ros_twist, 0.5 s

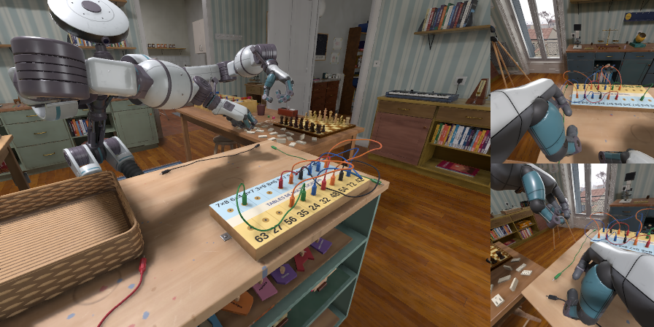R 644 305 116, -4 61 -79, 100 4 -2, 11, tips 24 36 133, 26 80 135, 9 54 93. L 761 349 223, 2 -48 -88, -100 -5 1, 11, tips 24 -36 133, 26 -81 135, 9 -54 93. Camera 1193 -467 372, -53 74 -41, 82 58 -2

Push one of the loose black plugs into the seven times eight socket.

right_twist: {linear: {x: -0.002, y: 0.092, z: -0.148}, angular: {x: 0.04, y: 0.01, z: 0.00}}
right_gripper: {position: 0.011}
right_thumb: {thumb_x: 0.000, thumb_y: 0.000, thumb_z: 0.000}
right_index: {index_x: 0.000, index_y: 0.000, index_z: 0.000}
right_middle: {middle_x: 0.000, middle_y: 0.000, middle_z: 0.000}
left_twist: {linear: {x: 0.000, y: 0.000, z: 0.000}, angular: {x: 0.00, y: 0.00, z: 0.00}}
left_gripper: {position: 0.011}
left_thumb: {thumb_x: 0.000, thumb_y: 0.000, thumb_z: 0.000}
left_index: {index_x: 0.000, index_y: 0.000, index_z: 0.000}
left_middle: {middle_x: 0.000, middle_y: 0.000, middle_z: 0.000}
